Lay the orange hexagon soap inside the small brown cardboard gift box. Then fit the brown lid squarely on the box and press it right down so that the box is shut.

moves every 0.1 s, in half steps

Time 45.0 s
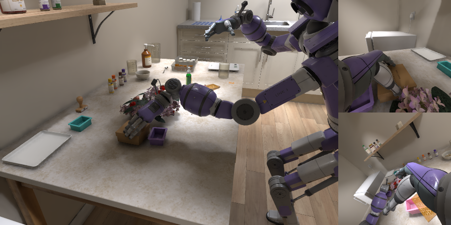C528 R556549529478534409403504525096t515488623i521606624m504606625r487607622e646577594 L462622446438579506532518593090t514506625i521407627m504394625r487395622e566599433

L500510500t500497501i500501500m500503500r500501500
Lt500501500i500499500m500499500r500499500
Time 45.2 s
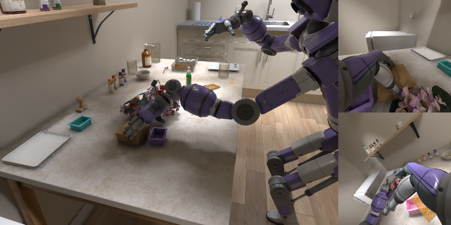C528 R556549529478534409403504525096t515488623i521606624m504606625r487607622e646577594 L462623446438579506532518593091t515507625i521407627m504394625r487395622e567599433

L502504500i500498501r500499499
Lt499501499i500497500m501498499r500498499
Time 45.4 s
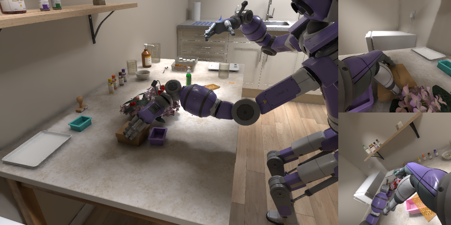C528 R556549529478534409403504525096t515488623i521606624m504606625r487607622e646577594 L462623446438578506532518593094t515508624i521406627m504393625r487393622e567600433

Lt499501500i500497500m501498499r500498499
L500500498t499504498i500496499m500496497r500496498
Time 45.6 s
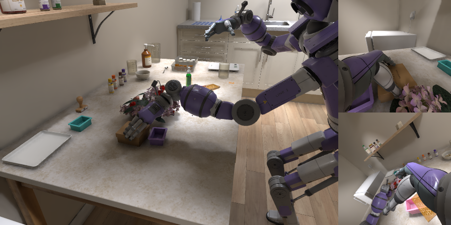C528 R556549529478534409403504525096t515488623i521606624m504606625r487607622e646577594 L462623446438579506532518593095t515508624i521404627m505391624r487392621e567600433

L501496496m500497498
L503490493t500502499m500499499r500499499
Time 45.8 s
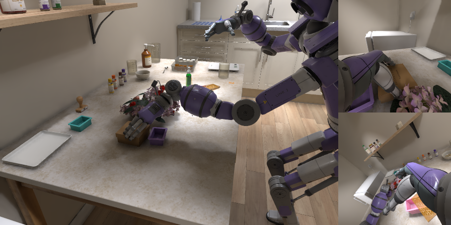C528 R556549529478534409403505525096t515488623i521606624m504606625r487607622e646577594 L462623446438579506532518593096t514511623i521404627m504389622r487390620e567600433

L513478492t500502500i500493498m500502502r500502501
L523466491t501502500i500490497m500503502
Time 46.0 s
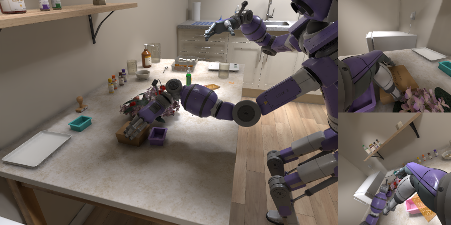C528 R556549529478534409403505525096t515488623i521606624m504606625r487607622e646577594 L463621445438579506532518593096t514512623i521404627m505389623r487390620e567601431

L530456485i500490497
L535450479502502502500t501502499i500492497m500501500r501500500
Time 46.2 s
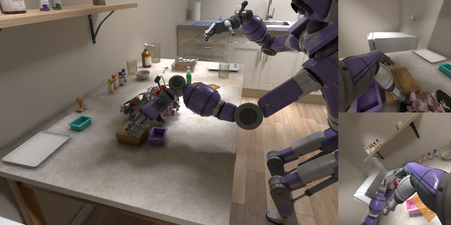C528 R556549529478534409403504525096t515488623i521606624m504606625r487607622e646577594 L466617444438579506532518593096t515513623i521398625m505391624r487391621e569602429

L544440471511508506500r500499500
L553438462518512510500t500502499i500496498m499499500e532528431
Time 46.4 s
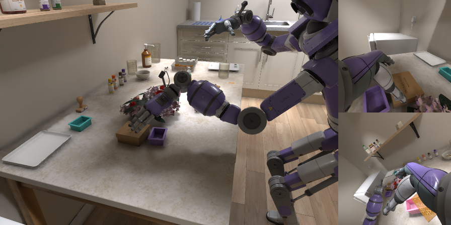C528 R556549529478534409403505525096t515488623i521606624m504606625r487607622e646577594 L471610441437577510534516593096t515514622i521396625m505392624r488391620e571605424

L558438455522516513500t500503498i500493496m499497498r500497498
L556446453524516513500t500502499i500494497m500498499r500499499
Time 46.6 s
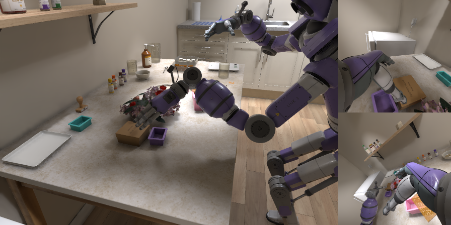C528 R556549529478534409403504525096t515488623i521606624m504606625r487607622e646577594 L477603437434573520539510592096t515515621i521395625m504390624r487390620e575608416

L554452454522516513500t500505497i500490495m500495497r500495497
L552456456520514511500t500501499i500495497m500499499r500499500
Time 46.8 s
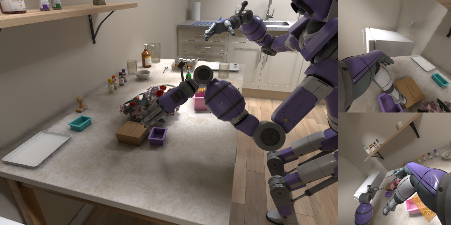C528 R556549529478534409403505525096t515488623i521606624m504606625r487607622e646577594 L483598432432567530544505590096t515517620i521393624m504389623r487388619e580611409

L543466463513510508500t500504498i501490495m500496498r500496498
L530476473509506505500t501502498i501492495e525504464
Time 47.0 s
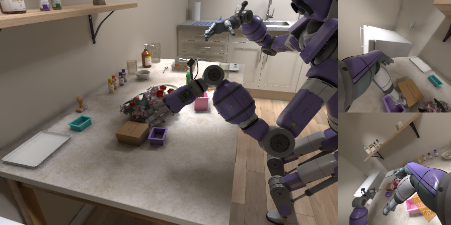C528 R556549529478534409403504525096t515488623i521606624m504606625r487607622e646577594 L488594428431563536547501588096t515519619i521391623m504387621r487387618e584612405

L514488488505504503500
L505496495t500501499i500494496r500499499
